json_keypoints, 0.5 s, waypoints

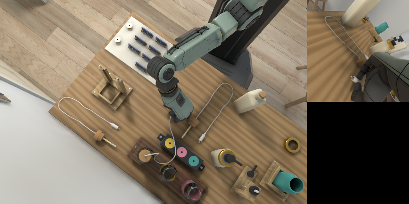R 493 -73 26, 26 -13 -96, 14 99 -10, 0, tips 22 42 128, 24 69 130, 8 53 79, -13 51 70. Camera 669 -71 1032, -17 -9 -98, -46 89 0
{"arm": {"points": [461.4, -57.0, 141.3, 491.2, -82.6, 27.4, 494.1, -62.6, 25.5], "thumb": [22.2, 41.6, 128.3], "index": [24.4, 68.7, 130.3], "middle": [8.2, 53.1, 79.1], "ring": [-13.5, 50.5, 70.4]}}

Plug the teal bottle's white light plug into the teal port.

{"arm": {"points": [481.5, -20.8, 151.8, 506.5, -65.6, 42.8, 516.2, -48.4, 39.8], "thumb": [23.1, 44.6, 127.6], "index": [25.4, 65.6, 128.6], "middle": [8.2, 52.7, 79.3], "ring": [-13.5, 50.6, 70.6]}}
